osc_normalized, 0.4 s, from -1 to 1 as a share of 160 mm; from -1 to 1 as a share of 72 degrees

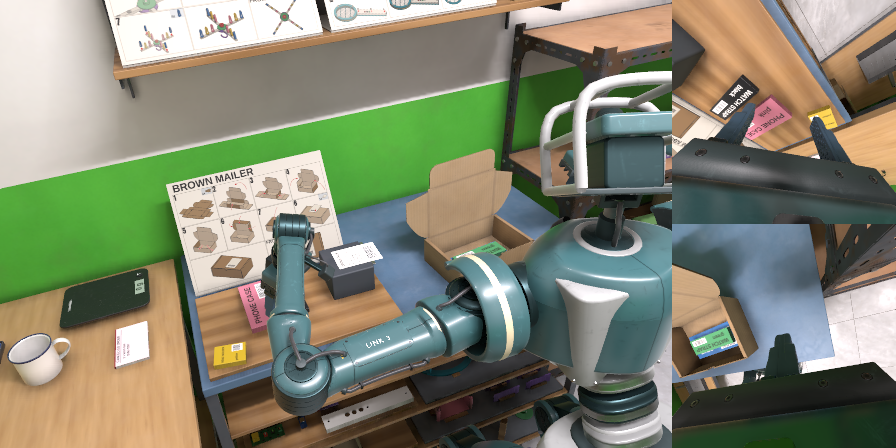R 421 -269 944, 26 13 -96, 0 -99 -13, 0. L 337 512 907, 21 17 -96, -64 77 0, 78. Base. Camera -502 587 1630, 81 -20 -54, -29 -95 -8

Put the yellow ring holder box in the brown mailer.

[0.000, 0.000, 0.000, 0.000, 0.000, 0.000, 1.00, -0.038, 0.648, -0.005, 0.006, -0.007, 0.474, -0.41, 0.000, 0.000, 0.000]
